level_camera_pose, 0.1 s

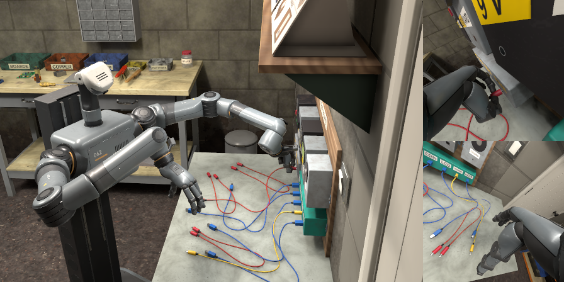R -105 799 1178, 0 100 0, 82 0 -57, 96, tips 17 -13 122, 29 106 123, 6 107 125, -18 107 121. L 300 925 1569, 29 96 -3, -29 6 -96, 0, tips 22 -34 107, 25 -57 109, 6 -44 64, -13 -41 57. Base. Camera 1002, -1 45 89, 100 3 0
R474700544500600500582500443096t500500500i500500500m500500500r500500500 L575731642529596497471506404000t500500500i500500500m500500500r500500500 B500500500

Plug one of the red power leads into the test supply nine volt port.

L575732642529596497471506404001t500501500i500499500 B500500498
